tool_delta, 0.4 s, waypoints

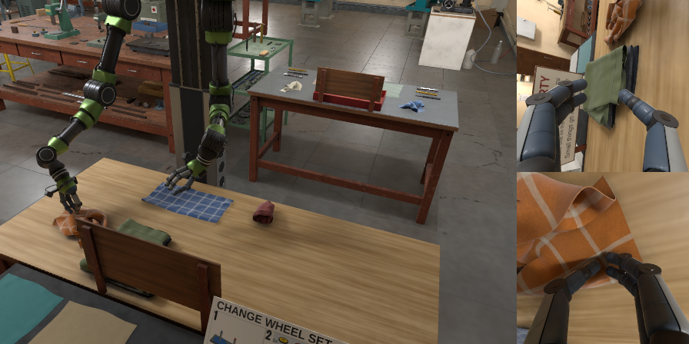R -715 1014 1297, 10 99 -6, -85 12 52, 6, tips 0 -12 146, 12 12 147, -12 11 147. L -290 851 1231, -72 47 -51, 20 84 50, 45, tips 0 31 145, 12 -30 146, -12 -30 147. Base. Camera 1832, 2 53 85, 100 -3 0

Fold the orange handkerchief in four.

R487537498500500500505t500500500i500504502m500504502 L500500500500500500499t500500500i500500500m500500500 B500500500
